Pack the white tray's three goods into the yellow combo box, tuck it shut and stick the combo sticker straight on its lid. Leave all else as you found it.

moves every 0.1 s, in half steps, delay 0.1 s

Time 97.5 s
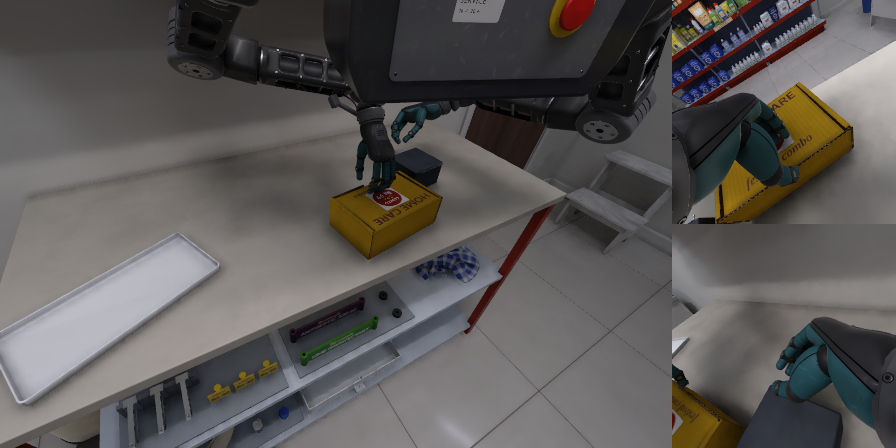C541 R552598456457562435423512563016t515531624i521563625m504562625r488563621e646553403 L523602404488599498452496587043t515482624i521424626m504424626r487424621e435534410

L502512501
L501496503
L507482509
L527480521
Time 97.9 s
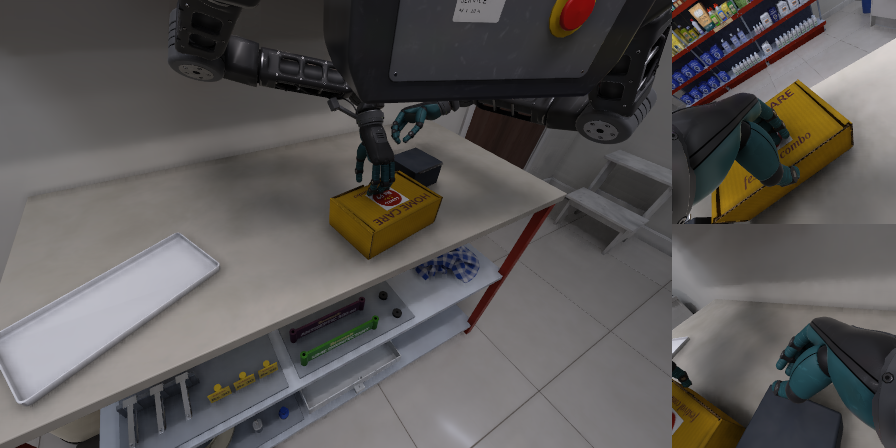C541 R552598456457562435423513563016t515531624i521563625m504562625r488563621e646553403 L523603404489599498452497588043t515482624i521424626m504425625r487424621e436535410

L545490534
L538510530
L518522513
L502522501
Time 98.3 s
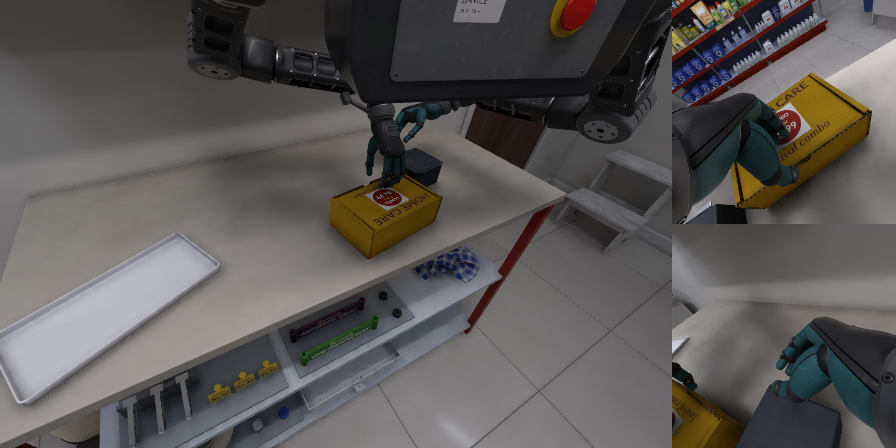C541 R552598457457563435423513563016t515531624i521563625m504562625r488563621e646553403 L530602409488599498452496588043t515482624i521424626m504424626r487424621e442535414

L500512500
L499496502500500500500
L498482503
L499482502
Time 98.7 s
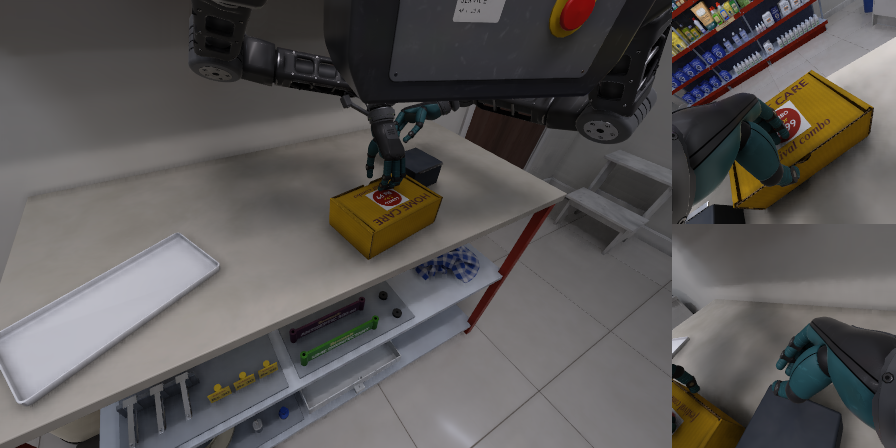C541 R552598456457562435423513563016t515531624i521563625m504562625r488563621e646553403 L530603409489599497452497588042t515482624i521424626m504425625r487424621e443536413

hold
L498498499
hold
Rt500493500i500507500m500507500r500507500 L499494502498500499500t500507501i500494500m500493500r500494500
Rt500481500i500519500m500519500r500514500 L495472504490500494500t500514501i500487500m500486500r500486500
